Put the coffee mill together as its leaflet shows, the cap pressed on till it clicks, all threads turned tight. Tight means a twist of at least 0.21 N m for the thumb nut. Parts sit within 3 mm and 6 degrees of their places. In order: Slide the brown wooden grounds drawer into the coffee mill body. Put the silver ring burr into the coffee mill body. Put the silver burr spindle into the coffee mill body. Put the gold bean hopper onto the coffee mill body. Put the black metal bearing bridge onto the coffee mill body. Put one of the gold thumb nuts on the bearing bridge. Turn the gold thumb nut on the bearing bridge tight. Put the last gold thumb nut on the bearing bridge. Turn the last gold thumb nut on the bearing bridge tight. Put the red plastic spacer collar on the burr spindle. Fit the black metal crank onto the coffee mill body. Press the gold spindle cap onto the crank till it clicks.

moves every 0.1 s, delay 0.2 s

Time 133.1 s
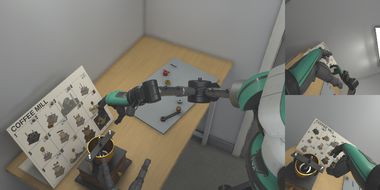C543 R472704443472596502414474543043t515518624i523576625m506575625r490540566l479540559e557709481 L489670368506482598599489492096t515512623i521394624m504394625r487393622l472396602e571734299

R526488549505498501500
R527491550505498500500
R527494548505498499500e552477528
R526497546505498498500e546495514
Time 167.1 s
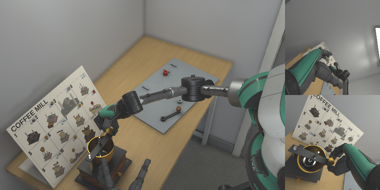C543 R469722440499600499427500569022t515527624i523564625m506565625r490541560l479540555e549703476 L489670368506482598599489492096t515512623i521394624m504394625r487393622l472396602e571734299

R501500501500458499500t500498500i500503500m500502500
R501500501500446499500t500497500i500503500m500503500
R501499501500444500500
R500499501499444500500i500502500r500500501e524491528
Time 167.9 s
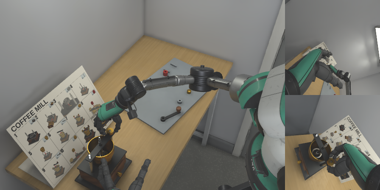C543 R469722439501600501402501480031t514523625i524569625m506569625r490541561l479540555e559699490 L489670368506482598599489492096t515512623i521394624m504394625r487393622l472396602e571734299

R500499500498444500500r500500502l500500502
R500500499499444500500
R500500499499444500500t500504500i500498500m500497500l501499502
R500500499499444500500t500505500i500496500m500495500
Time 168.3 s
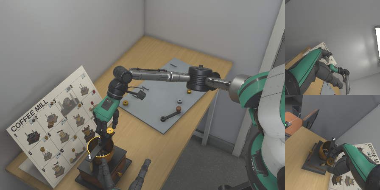C543 R469722440500600501447501415031t515524625i524569625m506569625r490540565l478540558e555698486 L489670368506482598599489492096t515512623i521394624m504394625r487393622l472396602e571734299

R501499498500447500500t500505500i500496500m500496500
R501499498500465500500t500505499m500497499l500500499
R501499499501488499500t501512497i499495499m500496498r500501498l500500498
R500500500501518499500t499503499i500499500m499500500r500500501l500501500
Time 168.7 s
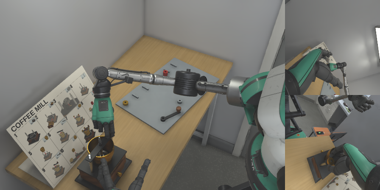C543 R469722440500600500522500403024t515527625i524566625m506565625r490540566l479539560e540690471 L489670368505482598599489492096t515512623i521394624m504394625r487393622l472396602e571734299

R500499501501542500500m500501500r500500501l500500501
R501499501500554500500m500501501e538525545
R501499501500557500500t501503500
R501499500500557500500
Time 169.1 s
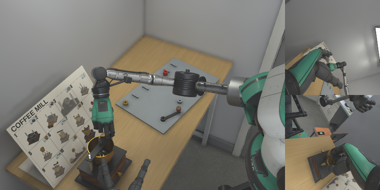C543 R469722440500600501506501400023t514527624i524566625m506565625r490540566l479539559e543693474 L488670368506482598599489492096t515512623i521394624m504394625r487393622l472396602e571734299

R500499500500556501500t501504500i500498500
R500499499499556501500t502504500
R500500499499556500500
R500500499500556500500t502504499i500497499
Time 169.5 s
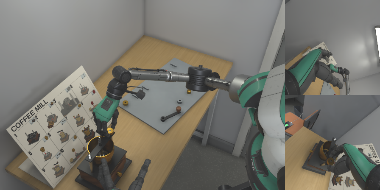C543 R469722440501600501432502426023t514527625i524566626m506565626r490540566l479539560e557698488 L489670368506482598599489492096t515512623i521394624m504394625r487393622l472396602e571734299

R500500499501556500500
R500500499501556500500t503505498i499498499
R499500499501556500500
R499500499501556500500i499498500m500499499
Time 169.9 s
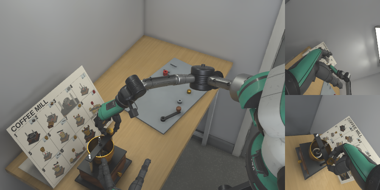C543 R469722440501600500400501497023t513528625i524565625m506565626r490540566l479539560e559699489 L489670368506482598599489492096t515512623i521394624m504394625r487393622l472396602e571734299

R499499499501553500500t504503499i499501500m500502499e470501463
R500499499501535499500t504501499i500504500m500505499
R500499499502516499500t504500500i500505500m500505500
Rt502499500
